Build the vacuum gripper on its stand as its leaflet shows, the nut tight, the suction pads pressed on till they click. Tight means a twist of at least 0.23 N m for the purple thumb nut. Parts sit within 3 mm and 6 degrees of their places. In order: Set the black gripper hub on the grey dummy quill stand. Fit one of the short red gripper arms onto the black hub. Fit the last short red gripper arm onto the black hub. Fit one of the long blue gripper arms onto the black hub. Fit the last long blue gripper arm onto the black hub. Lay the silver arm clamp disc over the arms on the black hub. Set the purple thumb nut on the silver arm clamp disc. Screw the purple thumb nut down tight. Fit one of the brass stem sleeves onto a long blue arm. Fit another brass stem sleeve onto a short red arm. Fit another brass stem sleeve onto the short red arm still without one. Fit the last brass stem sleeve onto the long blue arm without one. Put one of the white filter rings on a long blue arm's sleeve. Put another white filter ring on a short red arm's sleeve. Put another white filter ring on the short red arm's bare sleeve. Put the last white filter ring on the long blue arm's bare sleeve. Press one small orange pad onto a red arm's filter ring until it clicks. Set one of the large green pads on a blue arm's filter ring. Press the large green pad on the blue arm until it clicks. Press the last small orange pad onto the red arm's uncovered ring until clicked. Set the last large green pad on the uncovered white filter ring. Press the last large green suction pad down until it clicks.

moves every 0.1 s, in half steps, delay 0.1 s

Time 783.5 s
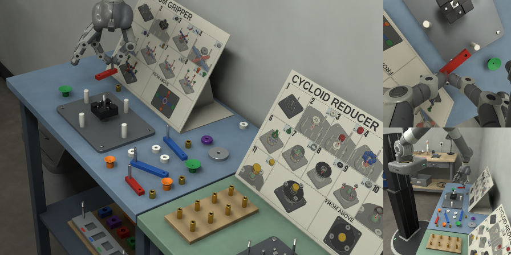C533 R455703644496600500400496500001t500486675i530602673m500511678r470601674e448565575

R541494425499516506500r500499500
R533502438498514503500i500497501r500499500
R521510461499508502500
R510514480499504502500i500497501r500497501
R504510490
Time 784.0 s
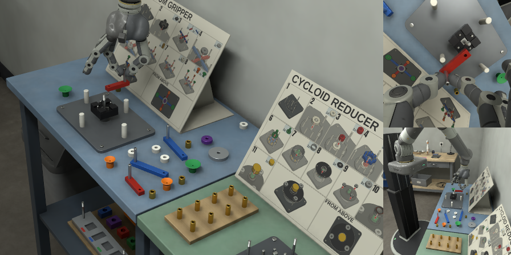C533 R465702627492600500401492513001t500486675i530596676m500511678r470597675e449563560

R502504497
hold
hold
hold
R500504500501500498500
R499508497504500498500
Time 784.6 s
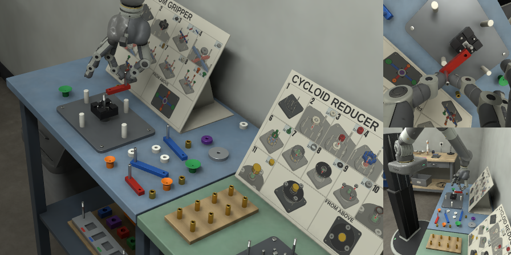C533 R465704625492600500401492514001t500486675i530595676m500511678r470595676e450564560

R499510497505500496500
R501508498505502496500
R501508498505502496500
R499510497
R499510497504500498500
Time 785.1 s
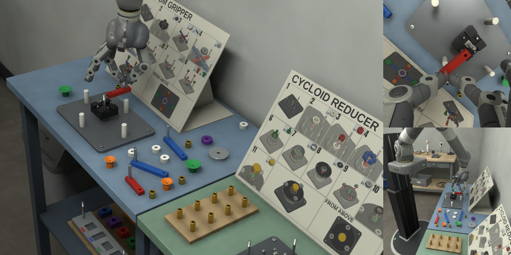C533 R465706625495600503401495515001t500486675i530595676m500511678r470595676e450563560

R500508500504500498500
R501508498
R500510500
R500510500
R500508500
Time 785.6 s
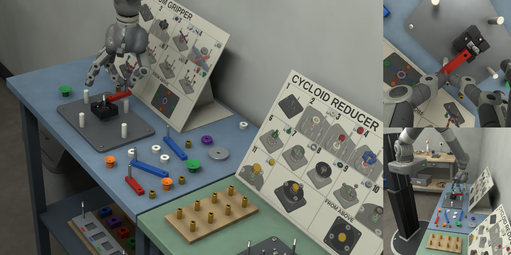C533 R465709625496600505401496515001t500486675i530595676m500511678r470595676e450564560

R498508499
R498508499499500502500
R500508500
R502508501498500503500
R500508500
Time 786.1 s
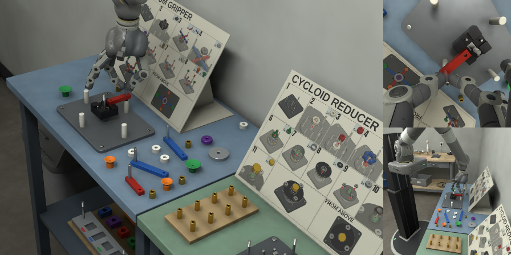C533 R465711625496600505401495515001t500486675i530595676m500511678r470595676e451566561

R500508500499500502500
R500506500
R500500500
hold
hold
hold
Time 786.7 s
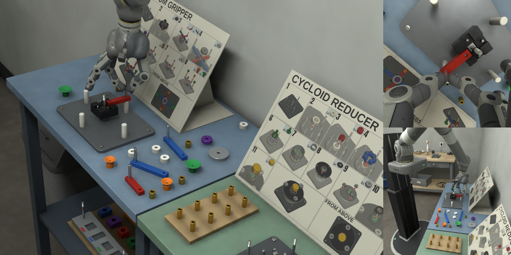C533 R465713625494600504401494515001t500486675i530595676m500511678r470595676e453568561

hold
hold
R499500502
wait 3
Rt500508497m500487494
R500498500t500501500m500499500
Rt500498500m500501500
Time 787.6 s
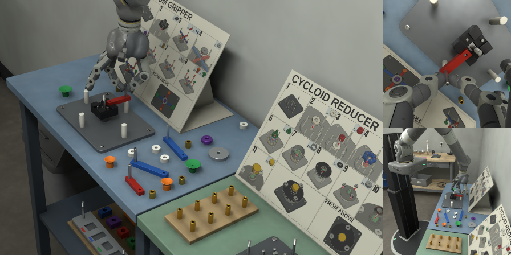C533 R465713625494600504401494515002t500486675i530595676m500511678r470595676e452568561

Rt500497500m500502500
Rt500496499m500503499
R498498499t500495500i500508496m500506500r500508496
R499480497i500519490r500517491
R501464491500502500500t500497501i500520488r500517490
R503464464498508499500i500515490r500516489
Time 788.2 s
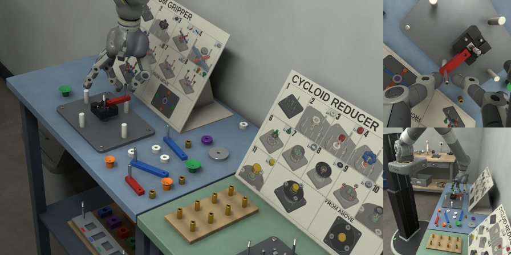C533 R465712625494600504401493515013t500481675i530599674m500517678r470599674e452566561

R507474434498514499500i500510491r500514490
R511488413498516499500i500511490r500511492
R512500400498518499500
R513508395498520499500i500507494r500502498
R513508395497520498500i500506494r500501499
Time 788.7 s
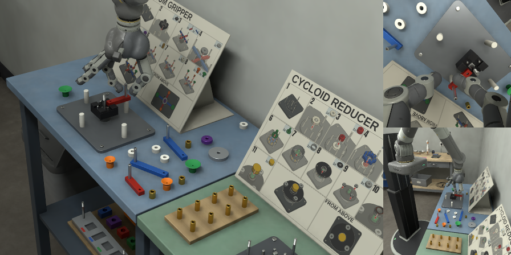C533 R467705609496600503403495525017t500479676i530618663m500519678r470624658e445558549

R513508395497520498500i500503497r500503497
R511510394497520498500i500505496
R511510394498520499500i500503497
R513510395498520499500
R513512395497520498500i500505496
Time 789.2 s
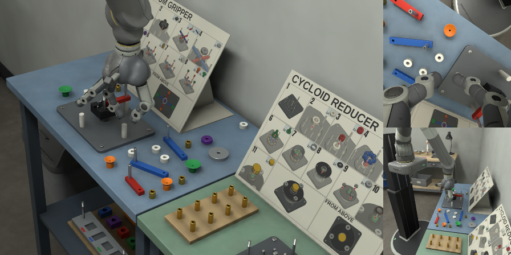C533 R471708577498600502411497545017t500479676i530620661m500519678r470622659e440554536

R512514400497520498500i500503497
R511516413497516498500
R509520428497514498500i500505496e498510468
R505520454i500503497e505514480
R502520478498504499500
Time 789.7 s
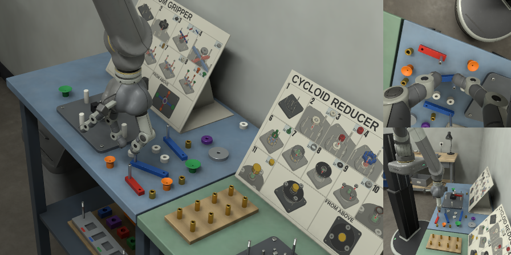C533 R474712552500600500420500560017t500479676i530618663m500519678r470622659e437555524

R501512494i500505496
Ri500503497
R500498500500500500500
Ri500505496
Ri500504497
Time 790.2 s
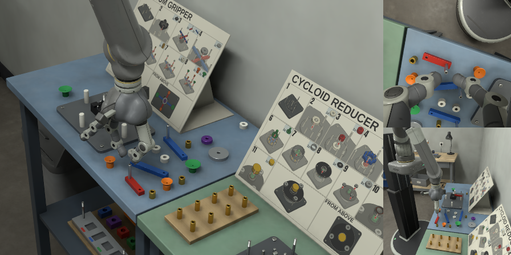C533 R474715549500600500421500561017t500479676i530617663m500519678r470622659e439557523

R502502501
R502514501i500505496
R503528499i500504496
R503538499
R500538500i500504497
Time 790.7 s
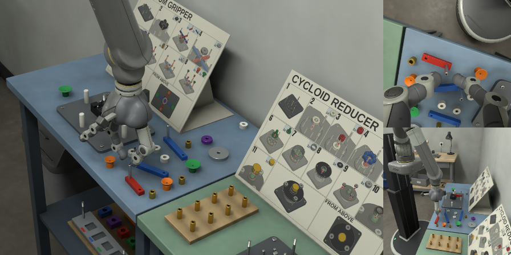C533 R474718549500600500421500561017t500479676i530622659m500519678r470622659e441559524

R499530502
R500518500i500503497
hold
R500502500
hold
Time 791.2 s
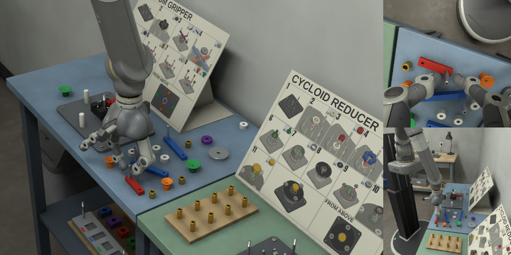C533 R474725549500600500421500561017t500479676i530625657m500519678r470622659e446564526

hold
Rt500504500m500495500r500502498
Rt500505500
Rm500495500
Rt500505500m500494500
Rt500505500m500495500
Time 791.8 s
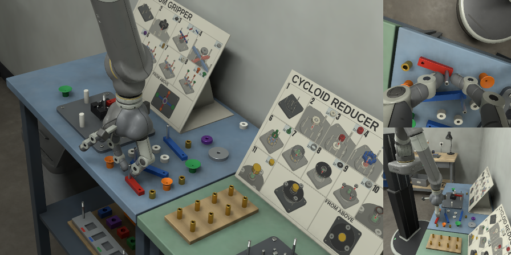C533 R474725549500600500421500561009t500483676i530625657m500515678r470622660e446564526

Rt500502500m500494500
Rt500505498i500498502m500490496r500502498
Rt500511494i500493506m500481490r500498501
R500496500t500517492i500493506m500474486r500495504
R499474502500498500500i500492506m500476487r500493505
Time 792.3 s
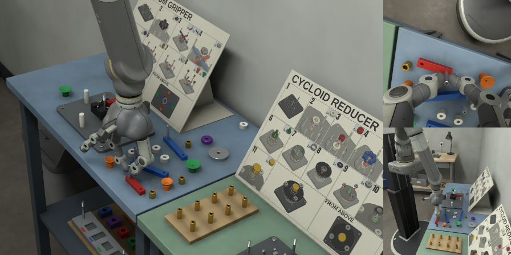C533 R474725549500600500421500561002t500485675i530621660m500511678r470618663e446564526

R493450507500494500500t500517493i500492506m500475487r500495504
R480436530500476500500i500492506r500497502
R462434554501454503500i500492505r500499500
R451444573501440503500i500492505
R445456582501432503500i500492505r500496502
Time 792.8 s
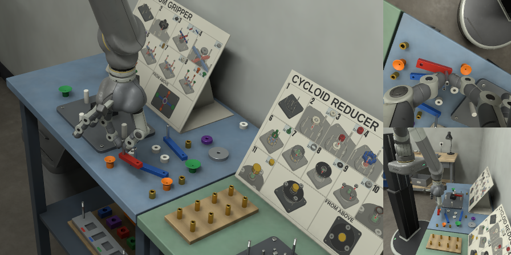C533 R469710557500600500408500540001t500486675i530608669m500511678r470608670e437554526

R442468587501428503500i500492505r500493504
R440476590501426503500i500493504r500492504
R440480590501424503500
R439484589498424503500r500495503
R439488589499426502500i500498501r500494502
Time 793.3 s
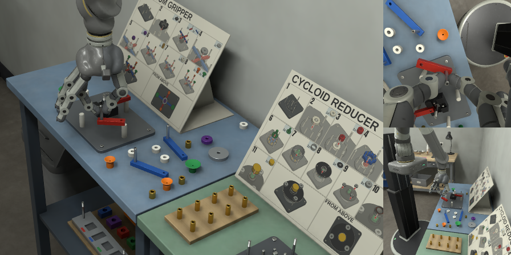C533 R454703579498600499403498477001t500486675i530599675m500511678r470600674e433548536

R440492590501428503500
R447498580501434503500e522514541
R456504564499446502500e524518538
R472512542499464502500e521518531
R485516524502482501500e516516524
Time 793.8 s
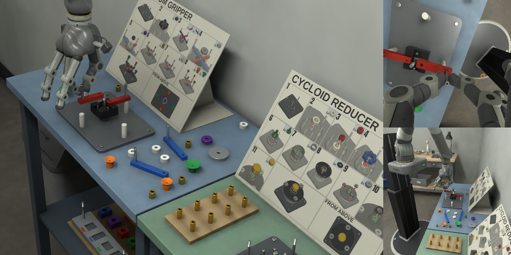C533 R438702602499600496439496421001t500486675i530598675m500511678r470594676e437550550

R495510509502494501500
hold
R498500499
hold
R500500500
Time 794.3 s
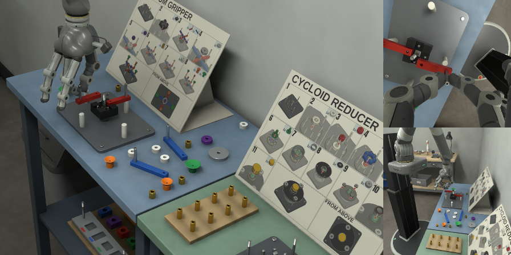C533 R437704604498600496443496418001t500486675i530598676m500511678r470594676e440552553

hold
hold
R500502500
R502506501499502502500
R503508499496502502500
R501510498496502502500
